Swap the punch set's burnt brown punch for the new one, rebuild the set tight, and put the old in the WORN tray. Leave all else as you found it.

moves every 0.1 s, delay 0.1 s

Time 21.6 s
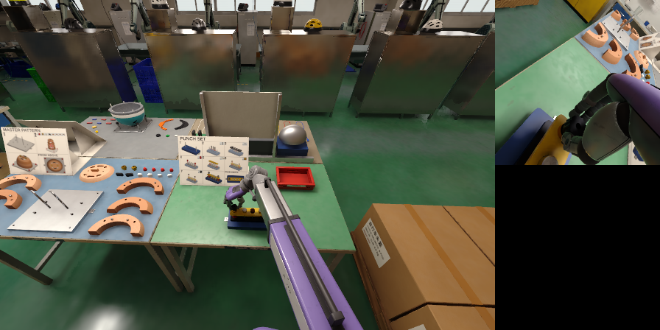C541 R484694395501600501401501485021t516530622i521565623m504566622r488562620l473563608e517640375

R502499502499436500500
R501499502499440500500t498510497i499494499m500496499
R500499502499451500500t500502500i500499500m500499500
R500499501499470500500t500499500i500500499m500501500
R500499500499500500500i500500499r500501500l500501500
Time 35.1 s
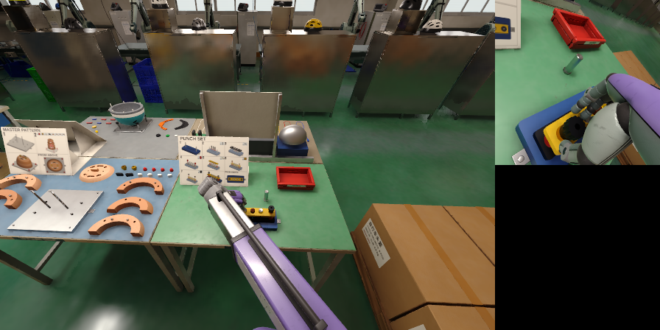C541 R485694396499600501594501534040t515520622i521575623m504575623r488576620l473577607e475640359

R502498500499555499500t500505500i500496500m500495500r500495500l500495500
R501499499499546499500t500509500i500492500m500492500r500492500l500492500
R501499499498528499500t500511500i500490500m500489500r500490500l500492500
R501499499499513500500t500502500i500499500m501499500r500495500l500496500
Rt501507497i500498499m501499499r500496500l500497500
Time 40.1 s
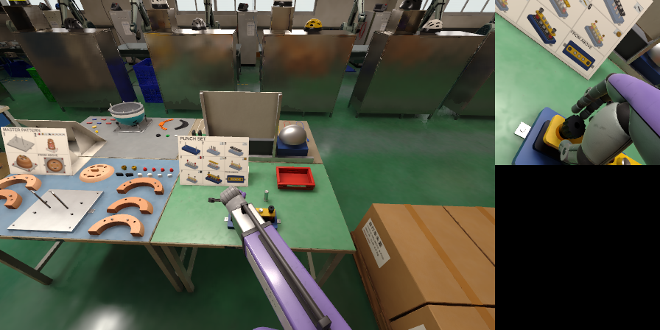C541 R484693396498600499532502595041t515520622i521575623m504575623r488576620l473577607e492639347

R501499501501561498500
R501499501500560498500
R501499501500561499500
R501498500499560499500t500501500i500499500m500498500r500498500l500498500
R502498500499553499500t500505500i500496500m500494500r500495500l500495500
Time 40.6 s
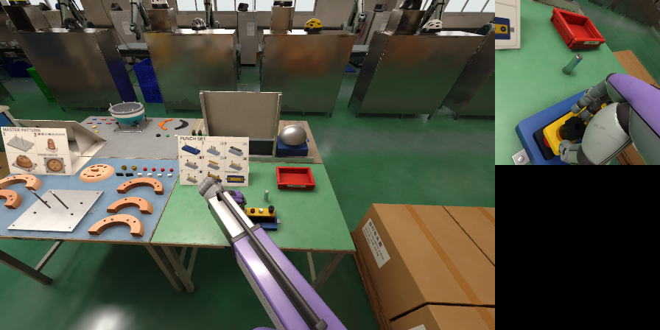C541 R485693396499600501597501525040t515520622i521575623m504575623r488575620l473577607e473640364

R502498500499542499500t500508500i500492500m500491500r500491500l500492500
R501499499499526499500t500510500i500490500r500490500l500492500
R501499499499512499500t500509500i500494500m500494500r500494500l500493500
Rt500498500i500496500m500499500r500496500
Rt500502499m500498499r500496500l500495500
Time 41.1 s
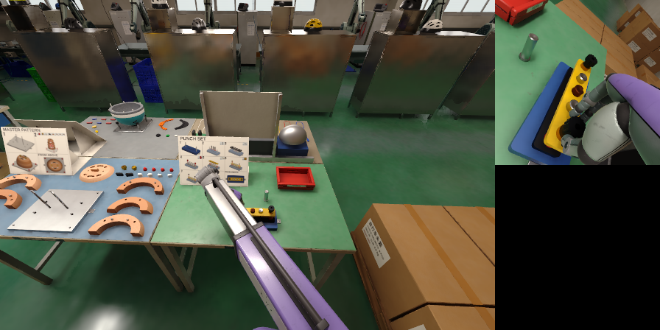C541 R485693396500600501599500484025t515527622i521566623m504567624r488565620l473566607e470640375

Rt501510497i500495499m500497499
R500499499499491500500t502518494i499492498m500495498
R500499499500473500500t502519494i499492498m500495498
R500499499500455500500t502518494i499490498m500493498r500498500l500499500
R500498498500444500500
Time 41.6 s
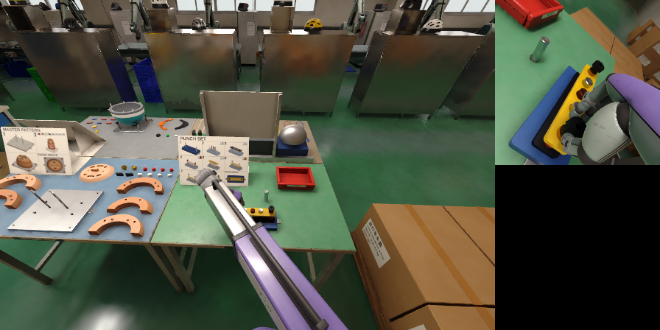C541 R485693396500600500600500506021t516529621i521564623m504566623r488561620l473562607e470640372

R501498498500439500500t499516495
R501498497501437500500t497516495
R501498497501436501500
R501499497501436501500
R502499497501437501500
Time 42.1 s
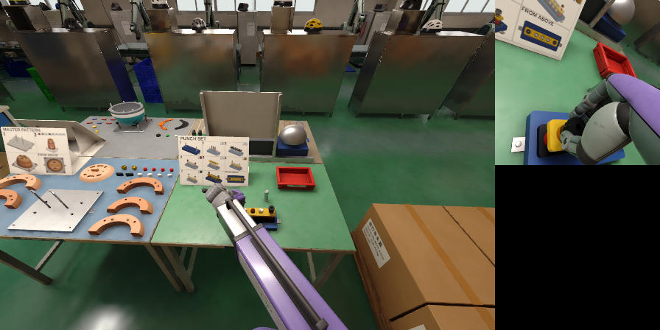C541 R484693396500600499549501587019t519530621i521563623m504565623r488559620l472562607e484639350

R503499497501440501500t495516494
R503499498501441501500
R504499499501443501500t494515495
R504499499501442501500
R504499500500441501500
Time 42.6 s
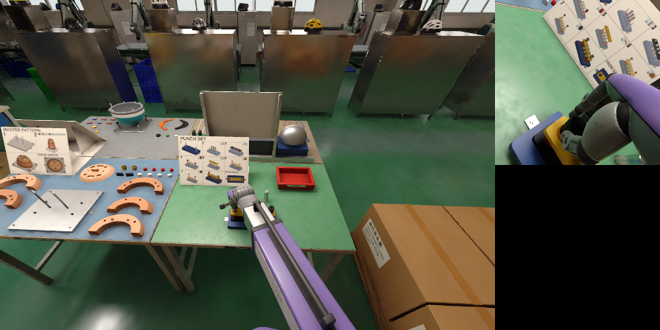C541 R484693395501600499455501589019t518530621i521564623m504566623r488559620l472562607e507639348

R504499501500438501500
R504499501500436501500t494514495m501492497
R504499502500436502500
R503499502499436501500
R503499503499437501500
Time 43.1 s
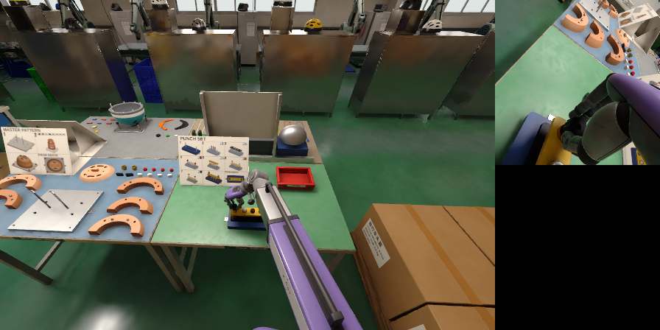C541 R484693395501600501400501509020t516531621i521564623m504566623r488559620l472562607e518639369

R502499503499436500500
R502499503499438500500
R501499503499448500500
R500499502499461500500
R500498501499477500500
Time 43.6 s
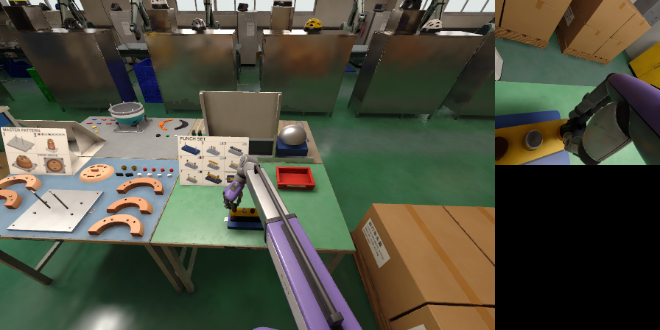C541 R485693395500600501435500424020t514531621i521564623m504567623r488559620l472562607e508640393

R499497501
hold
hold
R500492500
R501487500
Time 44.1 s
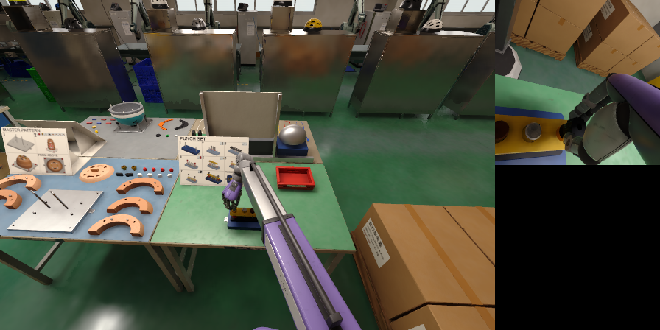C541 R485693395500600500446500416020t514531621i521564623m504567624r488559620l472562607e504640397

R508484501500503500500
R518486502500508500500t501514495m500490496
R533489503500516500500t502508497i500496499m500491497
R545490504500525500500t503509497
R556492505500536500500t502512496i500496499m501491497
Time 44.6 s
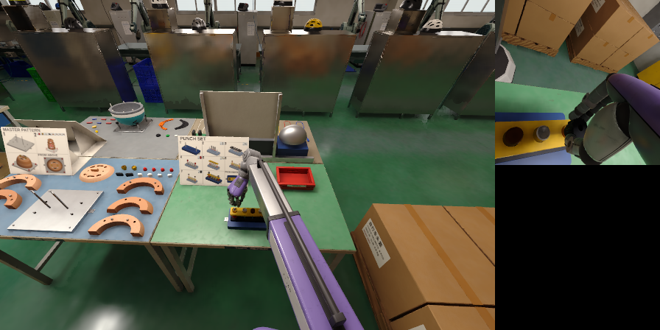C541 R493687396500600500435500424020t512529621i521562623m504567623r488559620l472562607e511635396

R560493505501544500500t502515496i500495499
R560495505501549500500t502516495i500494499
R560495506501552500500t502516495i499493499m500489497r500499500l500499500
R560498506500553500500i499492498
R560500506500553500500
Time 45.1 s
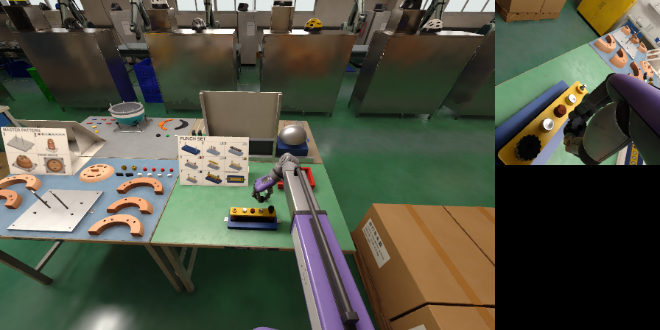C541 R521685400500600499400500490020t513530621i521562623m504567624r488559620l472561607e545633383

R558506506501552500500
R557513506501553499500
R553523506501553499500
R547532505501552499500
R537541504501547499500
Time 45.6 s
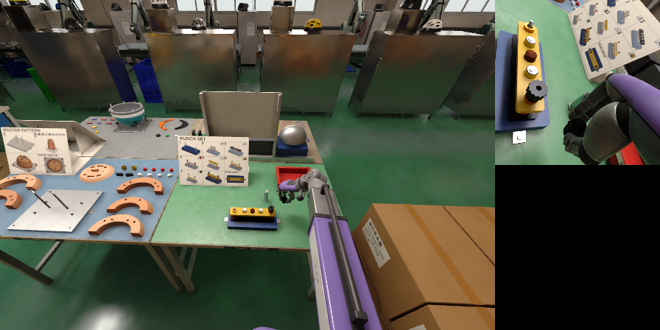C541 R547691403499600499428500570019t513530621i521562623m504567624r488558620l472561607e566637364

R528547503501543499500
R516544502501533499500t503516495m501489496
R507537501501524498500
R502528500501513498500
R500520499500506499500
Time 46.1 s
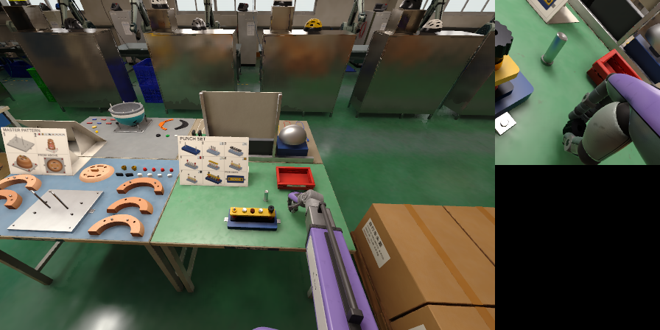C541 R557711405499600500478500598019t515530622i521562623m504566624r488558620l472561607e565653355

R500514499
R500509499t501512496i500495499m500492497
R500505499t500504499i500498500m500497499
R500502499t500499500i500501500m500501500
Rr500501500l500501500
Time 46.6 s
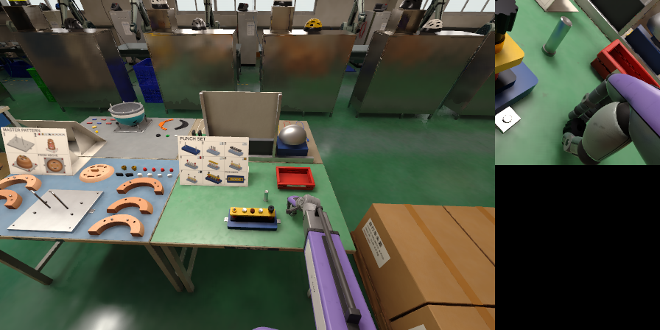C541 R557717405499600500481500598021t515529622i521563623m504567624r488558620l472561607e563658354

Rt500499500i500501500m500501500r500502500l500502500
R500500500i500501500m500501500
Rt500497500i500503500m500503500r500504500l500504500
Rt500493500i500507500m500506500r500508500l500508500
Rt500492500i500510500m500507499r500511500l500513500
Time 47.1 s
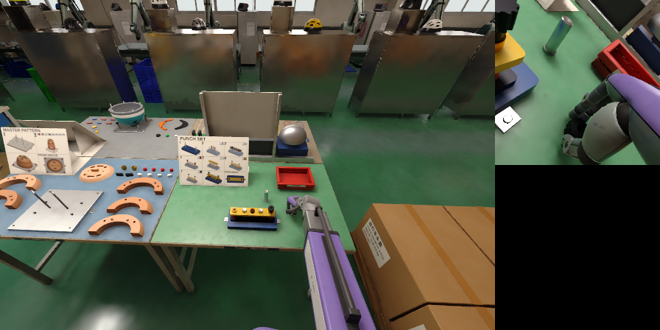C541 R557717405500600500481500598026t515526622i521565623m504570624r488562620l472564607e563659355

Rt500495500r500512500
Rm500502499
Rl500503500
hold
R501493499
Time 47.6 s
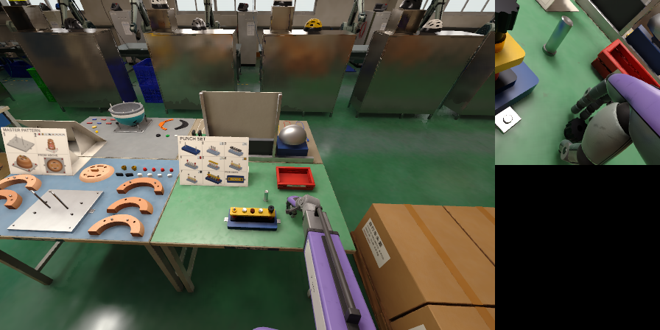C541 R557717405500600500481500598040t515520622i521574623m504575623r487575620l472577607e563659355

R501485499500501500500
R500472499500507500500
R498461498500516500500
R493455497500530500500
R489456496500542499500
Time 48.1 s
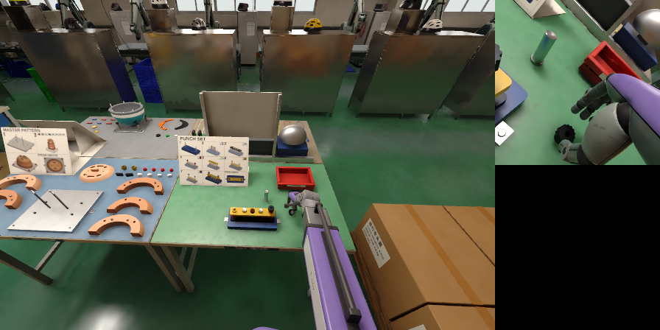C541 R557706404499600499494500600040t515520622i521575623m504575623r487575620l472577607e561651353

R482460494500551499500
R474464491500556499500
R466471487500559499500
R459481485500561499500
R456491484500562499500
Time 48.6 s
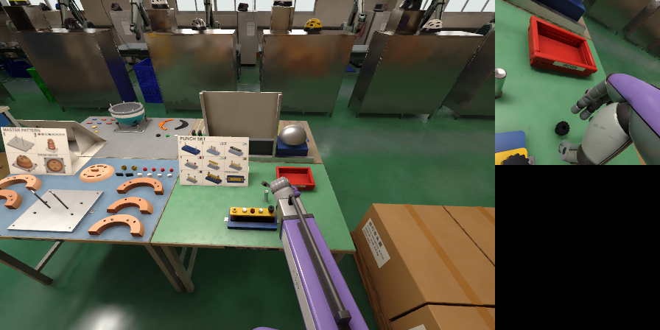C541 R545689400499600500572501569040t515520622i521575623m504575623r487575620l472577607e535636353

R457498484500563499500
R465504486499563499500
R480511491498562500500
R492516496498558500500t500503500i500496500m500497500r500496500l500497500
R499515499498548501500t500507500i500493500m500494500r500493500l500493501
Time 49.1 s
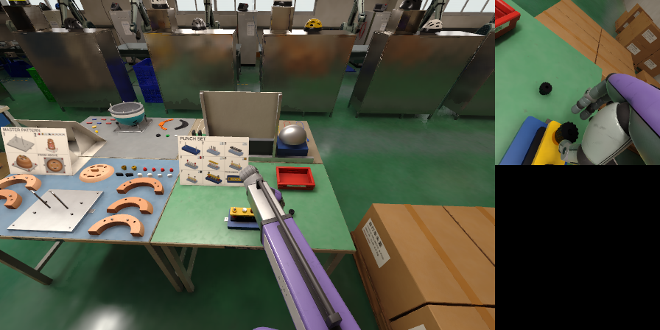C541 R530691394500600502597500474040t515520622i521574623m504575623r487575620l472577607e510637370

R501510499498533501500t500510500i500490500m500491500r500490500l500490500
R501505499498517501500t500510500i500494500m500493500r500494500l500493500
Rt500504500i500495500m500495500r500494500
R501500499t500502499m500499499r500496500l500496500
Rt501513495i499489498m500496498r500495500l500495500
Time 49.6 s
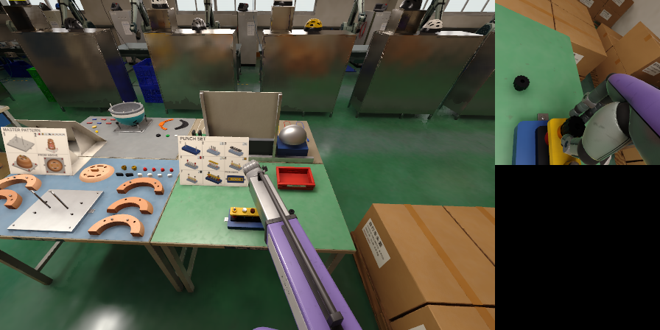C541 R530694394500600500579500439024t515527622i522566623m504567623r487564620l472567608e512641384

Rt503525490i499484496m501493497
R500500499500498500500t504530487i499482495m501492497
R500499499500495500500
R501499499500492500500i499481495m500492498r500499500l500499500
R501499499500490500500t502528488
